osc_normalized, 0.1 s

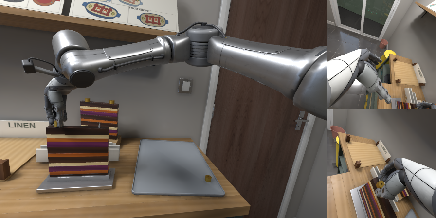R 741 -24 217, -1 -1 -100, 100 4 -1, 31, tips 15 27 134, 25 75 135, 7 75 135, -11 74 131. L 575 230 371, 64 -49 -59, -36 -87 33, 104, tips 9 10 133, 25 -112 135, 7 -113 135, -11 -113 131. Base. Camera 195 89 386, 66 -72 -21, -72 -69 9

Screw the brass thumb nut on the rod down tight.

[-0.001, -0.005, 0.001, 0.001, -0.006, 0.292, 0.40, 0.000, 0.000, 0.000, 0.000, 0.000, 0.000, 0.000, 0.000, 0.000, 0.000, 0.000, 0.000, 0.000, 0.000, 0.000, 0.000, 0.000, 0.000, -1.00, 0.000, 0.000, 0.000, 0.000, 0.000, 0.000, 0.000, 0.000, 0.000, 0.000, 0.000, 0.000, 0.000, 0.000, 0.000]
